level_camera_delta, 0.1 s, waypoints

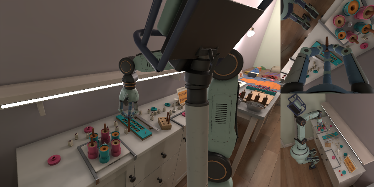R -37 369 604, 1 100 0, -81 1 58, 6, tips 0 -11 146, 9 5 146, -10 6 146. Base. Camera 573, 2 38 93, 100 -5 0

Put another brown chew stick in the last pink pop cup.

R450476451501501502494t500507496i489494494m510494494 B500500500
